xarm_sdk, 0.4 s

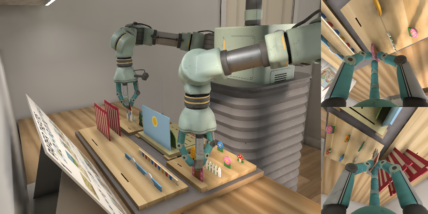R 506 -179 136, 0 0 -100, 100 0 0, 0, tips 0 -9 146, 5 4 146, -6 4 146. L 511 265 83, 0 0 -100, -100 0 0, 15, tips 0 15 147, 13 -8 147, -13 -7 146. Base. Camera 878 736 408, -47 -83 -28, -86 50 -4
right.set_servo_cartesian([505.7, -179.1, 135.9, 179.9, 0.1, 89.9])
right.set_gripper_position(0)
right.move_thumb(0.0, -9.5, 146.0)
right.move_index(5.0, 3.9, 145.6)
right.move_middle(-5.9, 3.9, 145.6)
left.set_servo_cartesian([511.2, 264.9, 82.7, -179.9, -0.3, -90.0])
left.set_gripper_position(87)
left.move_thumb(0.0, 15.4, 146.9)
left.move_index(13.0, -8.0, 146.8)
left.move_middle(-13.3, -7.2, 146.5)
base.move(0.0, 0.0, 0.0)

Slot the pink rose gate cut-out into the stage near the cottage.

right.set_servo_cartesian([448.9, -129.1, 180.6, 179.9, 0.1, 89.9])
right.set_gripper_position(60)
right.move_thumb(0.0, 6.5, 136.8)
right.move_index(-13.4, -7.4, 131.1)
right.move_middle(13.2, -7.7, 130.9)
left.set_servo_cartesian([511.2, 265.1, 82.7, -179.8, -0.3, -90.0])
left.set_gripper_position(88)
left.move_index(12.9, -8.0, 146.9)
left.move_middle(-12.7, -7.2, 145.7)
base.move(0.0, -0.1, 0.0)
